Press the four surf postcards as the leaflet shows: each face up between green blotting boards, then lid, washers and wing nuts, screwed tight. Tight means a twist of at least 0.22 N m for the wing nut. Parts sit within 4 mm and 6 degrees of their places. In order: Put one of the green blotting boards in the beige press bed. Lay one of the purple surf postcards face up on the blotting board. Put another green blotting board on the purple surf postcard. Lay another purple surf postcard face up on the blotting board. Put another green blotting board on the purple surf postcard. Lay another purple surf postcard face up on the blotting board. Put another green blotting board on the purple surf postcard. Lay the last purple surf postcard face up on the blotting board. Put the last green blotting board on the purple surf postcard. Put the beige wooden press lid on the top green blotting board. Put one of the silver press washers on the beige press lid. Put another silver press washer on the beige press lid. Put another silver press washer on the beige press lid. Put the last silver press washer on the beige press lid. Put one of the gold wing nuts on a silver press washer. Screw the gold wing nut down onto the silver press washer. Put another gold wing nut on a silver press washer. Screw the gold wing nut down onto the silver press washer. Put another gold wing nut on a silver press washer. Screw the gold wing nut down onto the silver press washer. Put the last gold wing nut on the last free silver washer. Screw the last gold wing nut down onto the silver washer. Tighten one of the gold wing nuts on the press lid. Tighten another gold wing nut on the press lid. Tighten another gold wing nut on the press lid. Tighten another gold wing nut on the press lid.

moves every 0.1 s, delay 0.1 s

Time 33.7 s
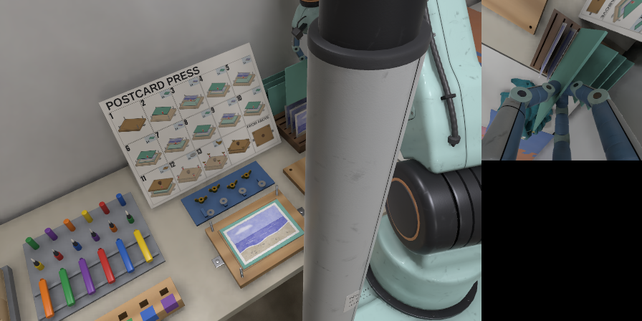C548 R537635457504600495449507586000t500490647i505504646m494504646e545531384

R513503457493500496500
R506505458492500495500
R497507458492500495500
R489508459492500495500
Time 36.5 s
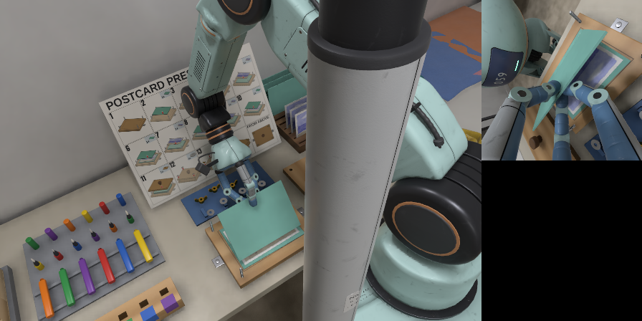C548 R492666370536571439463570560000t500490647i505504646m494504646e502547376

R502512497500499500500
R496515505
R493519510
R494521511
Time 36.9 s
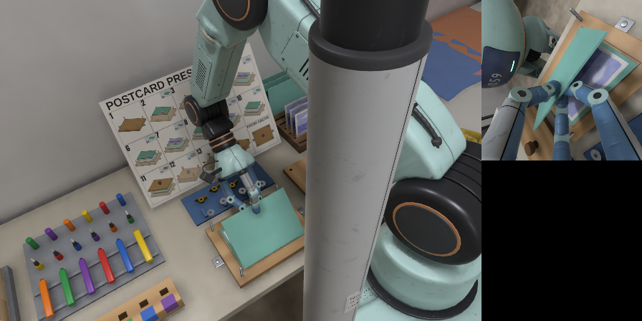C548 R492670369537571440462571560000t500490647i505504646m494504646e500550377

R495520509
R496518507
R497515504
R498512503
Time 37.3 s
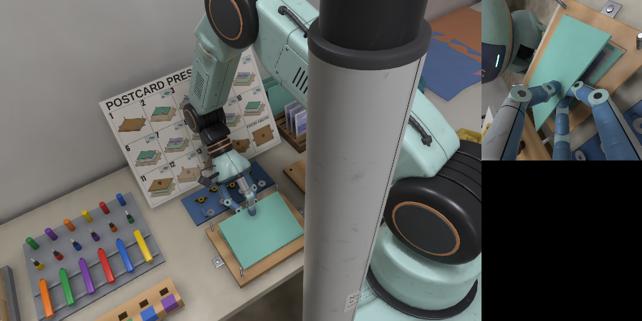C548 R490679373537570439462571559001t500490646i505505647m494505647e497559381

R499507502t500508496i491492493m509493493
Rt500506498i494493496m506494496
hold
hold
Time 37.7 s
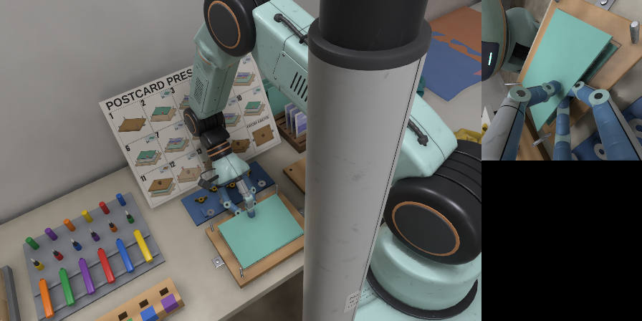C548 R489682374537570439462571559003t500490646i506507647m493507647e497562382

Ri493492495
Rt500505498i495493496m505494496
R500500500501500500500t500500499i501497498m499497498
R499500501t500494500i508501499m493501499
R499500501501500500500t500492500i510502499m491502499
R500499501t500493500i510502500m491503500
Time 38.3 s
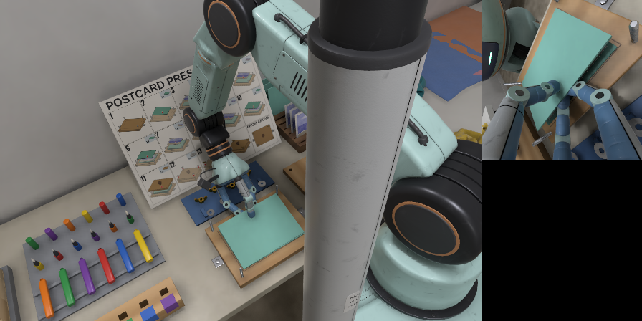C548 R489682374537571440462571560007t500488646i508507646m491507646e496562382

R500499501
R499499501t500499500i502501500m498501500
R499499501
Ri499500500
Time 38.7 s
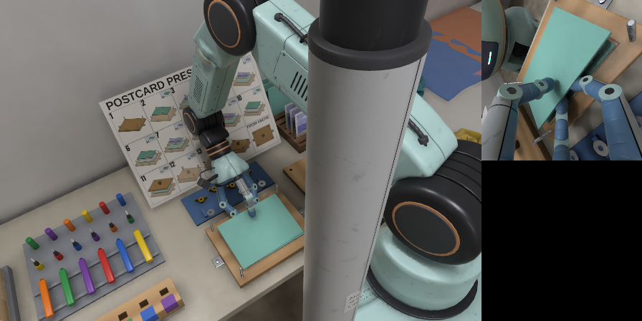C548 R489682374537571440462571560022t500481646i517509646m483510646e497562381

hold
R497500506502500501500
R491499515505500502500
R490490517509500505500
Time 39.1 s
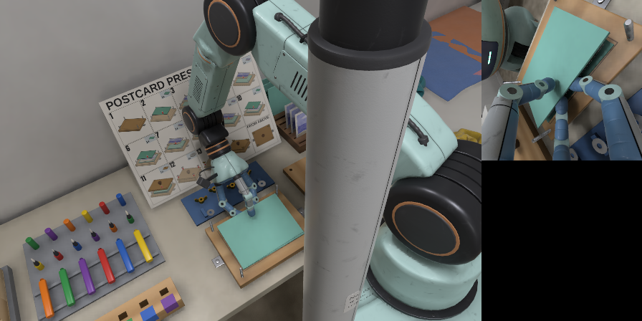C548 R488682376537572441462570561022t500481646i516509646m483510646e497562381

R493478510513500508500
R504468502514500509500
R517464497514501509500
R527466500513501508500
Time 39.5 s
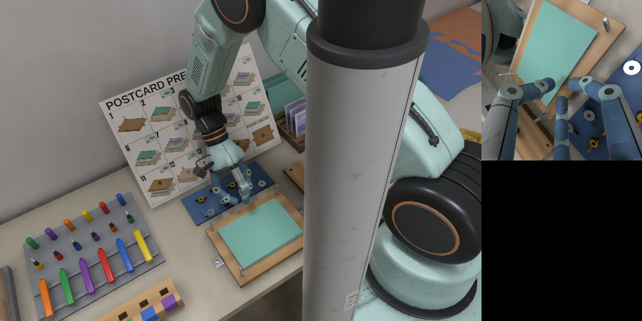C548 R486674381529584454456554571022t500481646i516509646m483510646e501548376

R532470507511501507500
R533476517510501506500
R533484527508500505500
R533490533507500503500
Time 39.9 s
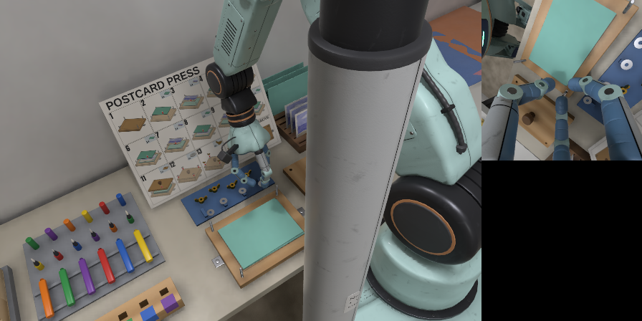C548 R501660386517594471452533581022t500481646i516509646m483510646e520526368

R534493537506500503500
R535494540506500503500
R534494540507499503500
R534494539507499503500
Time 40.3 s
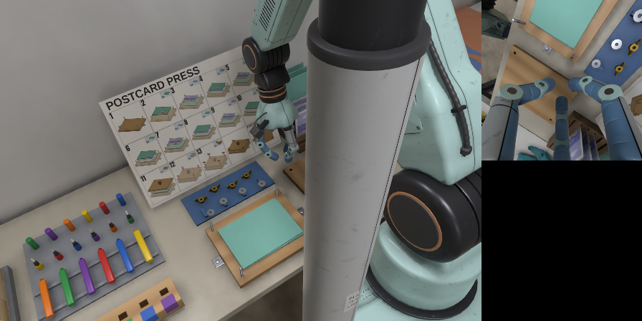C548 R514657400512597479450524583022t500481646i516509646m483510646e529524371

R534494539506500503500
R533495540506500503500
R534495541507500503500
R532496540507500503500
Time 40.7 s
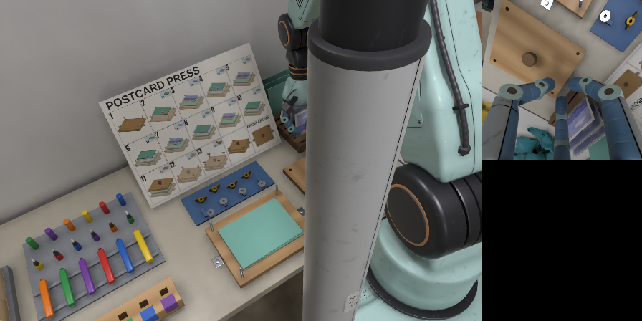C548 R529655417506599488449514585022t500481646i516509646m483510646e539523374

R529497540506500503500
R521501539505500502500
R513506539505500502500
R504511537504500501500
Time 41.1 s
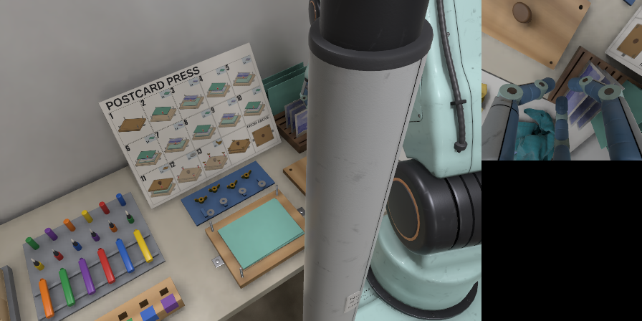C548 R542654437501600497449503586022t500481646i516509646m483510646e547528381

R496514534503500501500
R492514527
R492511518
R495506509
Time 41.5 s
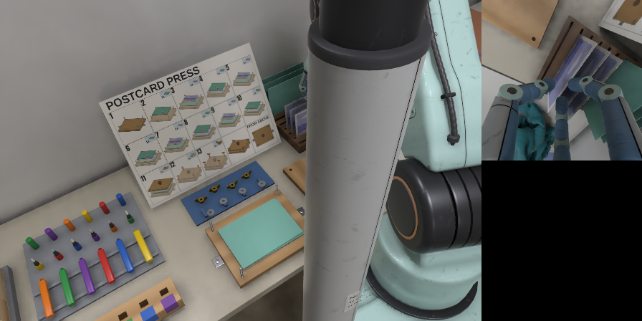C548 R541659450500600500448500586022t500481646i516509646m483510646e546536389

hold
hold
R500500500
hold
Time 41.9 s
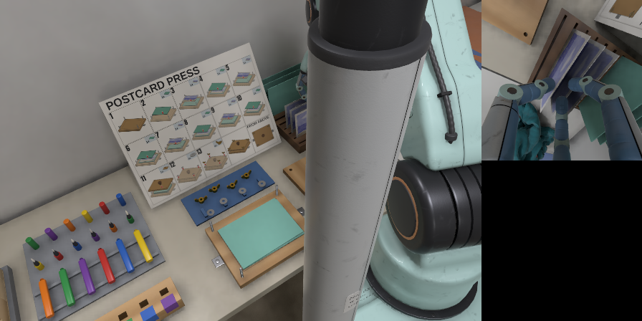C548 R540660452500600500448500586022t500481646i516509646m483510646e546537390

R500502500t500502499i498499499m502499499
R500506500t500505498i493496497m506496497
R500510499t500501500i498499500m501499500
R500512499t500504499i495497498m505497498
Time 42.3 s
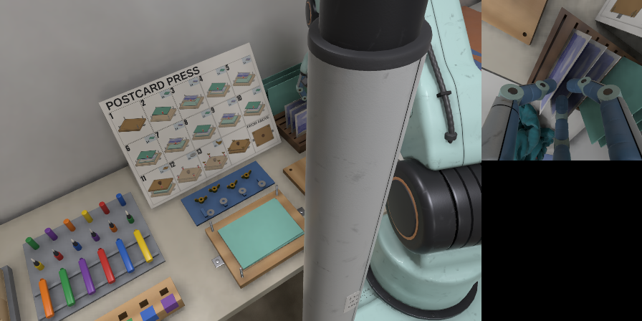C548 R540662452500600500449500586014t500484645i512507645m487508645e546538390

R500512499t500499501i503501502m499501502
R501510499t500502499i498498499m502499499
R501507499t500498501i503502502m498501502
hold
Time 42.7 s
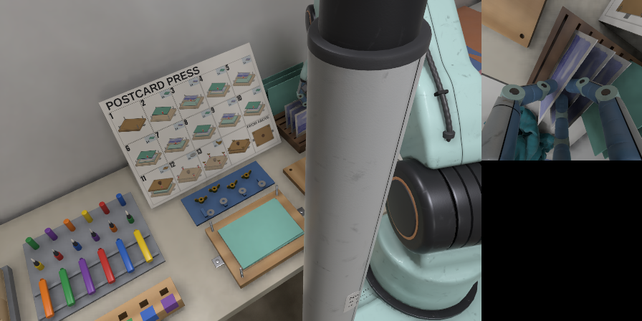C548 R540667451500600500448500586013t500485645i512507645m487507645e545540392

hold
hold
Rt500504500i496498500m504498500
hold
Rt500504500i495497500m505498500
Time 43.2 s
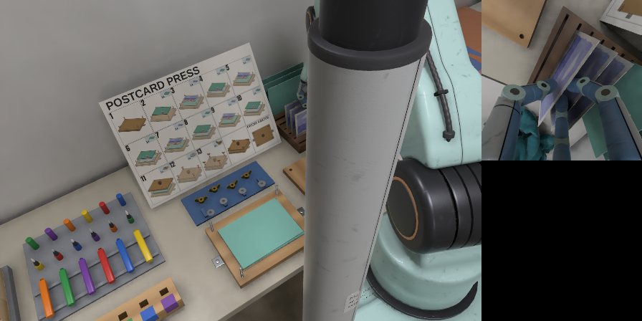C548 R540667451500600500448500586011t500486646i512507647m488507647e545540392

Rt500504501i495497500m505498500
Rt500504501i495497500m504497500
Rt500505500i495497500m505497500
Rt500502499i497498499
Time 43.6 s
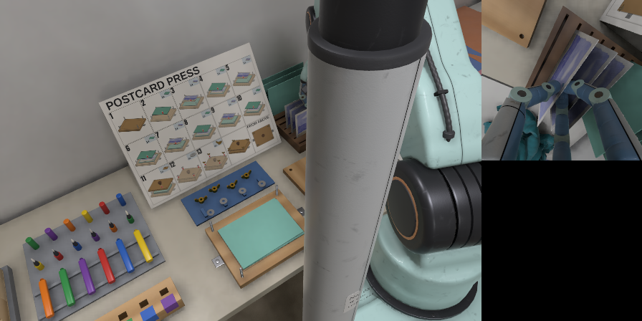C548 R540667451500600500448500586003t500490647i507505647m492505647e545541392

Rt500505497i494496496m506496496
Rt500509495i489493492m510494492
Rt500512494i486492490m513492490
R500499500t500511494
R499494501t500511494
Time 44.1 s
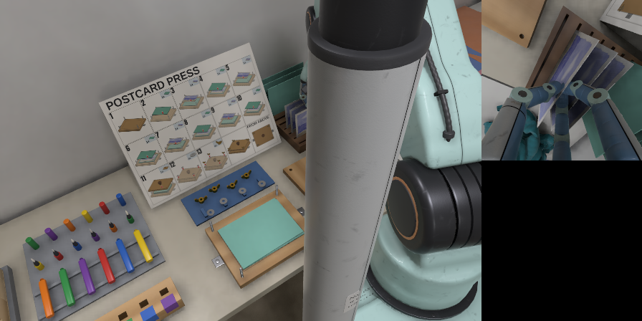C548 R540667451500600500449500586000t500491646i506504646m494504646e545541392

R499487501i487492491
R500479501
R501475498
R505477491498500499500
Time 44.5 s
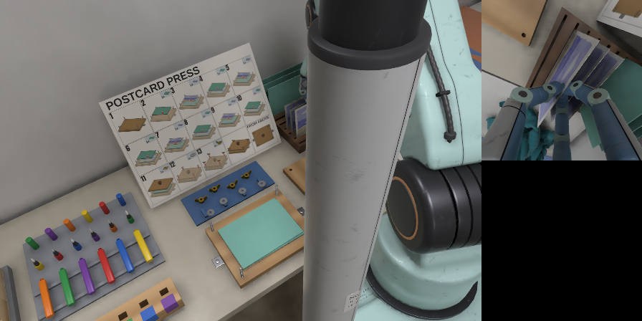C548 R540662452500600500449500586000t500492646i505504646m494504646e545538390

R510481482495500497500
R515484472491500495500
R515486464489500494500
R503491461489500493500
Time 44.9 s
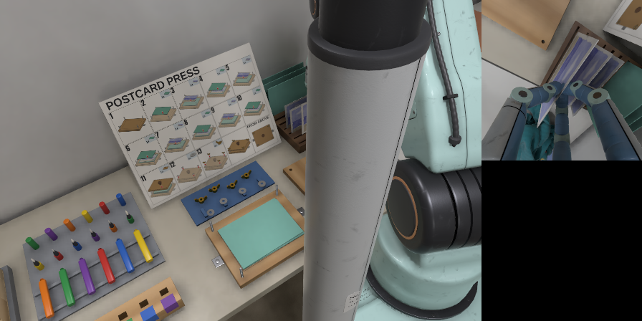C548 R544653444504600494449508585000t500492646i505504646m494504646e547531385

R488496460489500493500
R475501459489500493500
R468504460490500494500
R466505460490500495500
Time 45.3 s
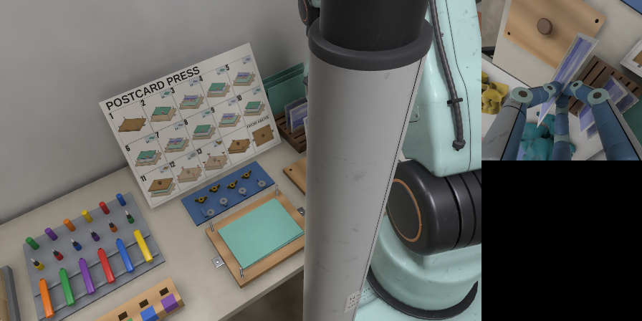C548 R540651426513597478450525583000t500492646i505504646m494504646e542528380

R464505460490500495500
R464505460490500494500
R464505460490500494500
R465505460490500495500
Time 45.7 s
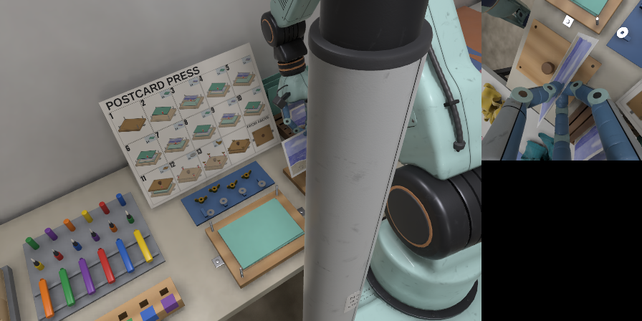C548 R523653406523590464454543578000t500492646i505504646m494504646e529530378

R465505460490501495500
R465505460490501495500
R465506461490500495500
R465511463490500495500
